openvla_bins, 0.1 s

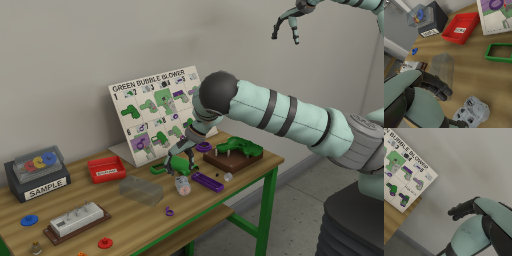R 319 -305 1239, -2 90 43, -59 -35 72, 81, tips 13 -10 103, 18 89 104, 3 90 105. L -33 127 1126, 10 89 45, 97 -18 14, 45, tips 13 -11 105, 18 -68 105, 4 -69 105. Base. Camera 674, 2 -90 -43

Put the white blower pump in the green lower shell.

128 128 128 128 128 128 255 128 128 128 128 128 128 128 128 128 128 131 132 128 127 127 145 128 128 128 128 128 128 128 128 128 128 128 128
